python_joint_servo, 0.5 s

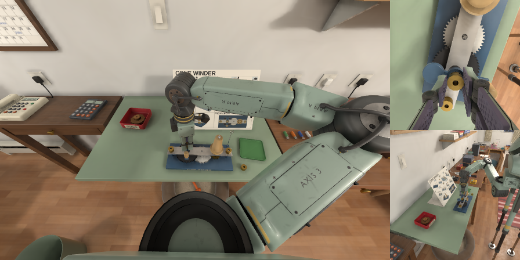R joints 66 110 -75 136 -66 86 148, 540 40 109, 0 0 -100, -97 -23 0, 24. Torso joints 577. Base. Head 1 49. Camera 234 1 543, 66 1 -75, 1 -100 0
arm.servo_j([1.144, 1.913, -1.305, 2.366, -1.147, 1.503, 2.591])
arm.gripper.move(0.024)
torso.move(0.577)
base.move(0.000, 0.000, 0.000)
head.move(0.015, 0.854)

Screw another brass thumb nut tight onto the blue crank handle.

arm.servo_j([1.124, 1.843, -1.281, 2.366, -1.179, 1.570, 2.224])
arm.gripper.move(0.033)
head.move(0.013, 0.854)
